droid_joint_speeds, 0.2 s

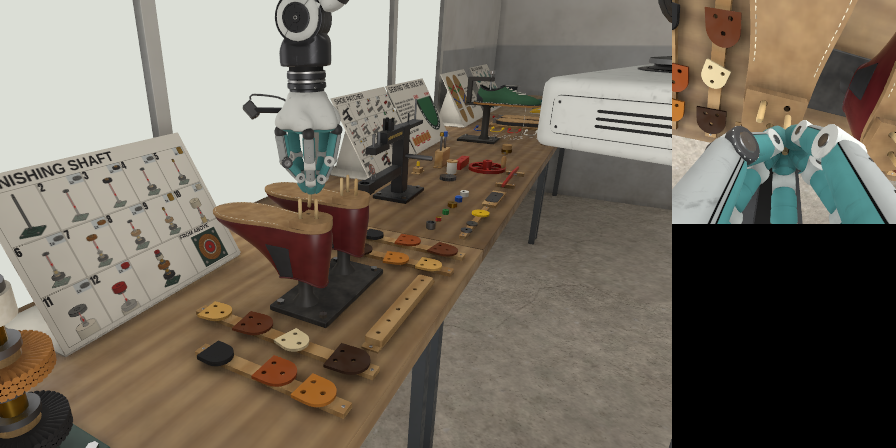R joints -35 38 104 1 39 145, 491 305 235, -1 0 -100, -35 -94 1, 1, tips 0 -8 147, 9 -2 147, 4 8 148, -5 7 150, -8 -2 149. Torso joints 836. Camera -109 771 464, 70 -61 -37, -66 -75 -1

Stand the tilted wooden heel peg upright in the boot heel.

[0.05, 0.18, -0.26, 0.15, 0.30, -0.16, 1.00, 0.000, 0.000, 0.000, 0.000, 0.000, 0.000, 0.000, 0.000, 0.000, 0.000, 0.000, 0.000, 0.000, 0.000, 0.000, 0.000]
